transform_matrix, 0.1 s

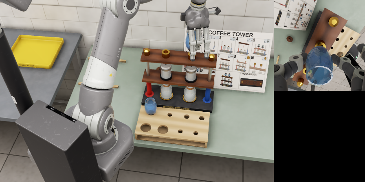R 663 -56 394, -3 5 -100, -70 -71 -1, 50, tips 0 -38 175, 30 94 176, 0 36 178, -30 95 176. Base. Camera -469 -606 1451, 53 42 -74, 55 -83 -7
matrix: 0.710 -0.703 -0.032 0.663 -0.701 -0.711 0.053 -0.056 -0.060 -0.015 -0.998 0.394; gripper: 0.050; thumb: 0.000 -0.038 0.175; index: 0.030 0.094 0.176; middle: 0.000 0.036 0.178; ring: -0.030 0.095 0.176
base: 0.000 0.000 0.000

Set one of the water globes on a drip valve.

matrix: 0.710 -0.703 -0.033 0.662 -0.701 -0.711 0.053 -0.056 -0.061 -0.015 -0.998 0.389; gripper: 0.036; thumb: 0.000 -0.029 0.174; middle: 0.000 0.022 0.174
